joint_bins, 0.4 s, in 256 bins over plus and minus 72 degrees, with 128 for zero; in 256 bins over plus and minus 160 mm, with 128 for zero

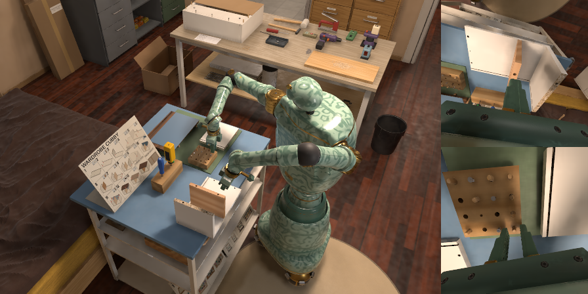R joints 96 86 -107 124 -128 86 66, 359 -397 71, 0 0 -100, -78 -63 0, 22. L joints 138 5 -133 89 -57 49 164, 539 -15 238, 16 -27 -95, 86 52 0, 0. Torso joints 271. Base. Camera 1156 935 1562, -39 -61 -69, -84 53 0

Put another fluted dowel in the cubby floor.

125 126 127 126 127 124 130 50 128 128 128 128 128 128 128 0 128 128 128 128
